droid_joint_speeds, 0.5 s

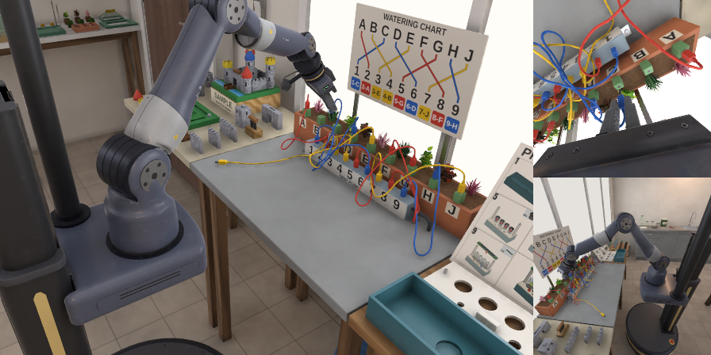R joints -18 49 62 -19 41 43, 709 159 998, 53 -6 -85, 21 97 7, 12. Torso joints 518. Base. Camera -159 -787 1532, 48 70 -53, 83 -55 1

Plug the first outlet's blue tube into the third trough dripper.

[-0.02, 0.08, 0.16, -0.68, -0.41, 0.46, 1.00, 0.000, 0.000, 0.000, 0.000]
